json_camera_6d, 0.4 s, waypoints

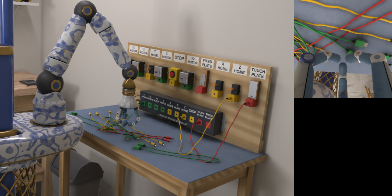R -95 129 1744, -8 97 22, 29 23 -93, 12, tips 0 -15 132, 12 7 132, -12 7 132. Base. Camera 582, 7 -97 -23
{"arm": {"position": [-0.095, 0.129, 1.744], "rotation": [0.953, 0.006, 0.303, 0.293, 0.235, -0.927], "gripper": 0.012, "thumb": [0.000, -0.015, 0.132], "index": [0.012, 0.007, 0.132], "middle": [-0.012, 0.007, 0.132]}, "base": [0.000, 0.000, 0.000]}

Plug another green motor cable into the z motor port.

{"arm": {"position": [-0.093, 0.160, 1.753], "rotation": [0.980, 0.113, -0.164, -0.184, 0.203, -0.962], "gripper": 0.014, "thumb": [0.000, -0.015, 0.133], "index": [0.013, 0.008, 0.133], "middle": [-0.013, 0.007, 0.133]}, "base": [0.000, 0.000, 0.000]}
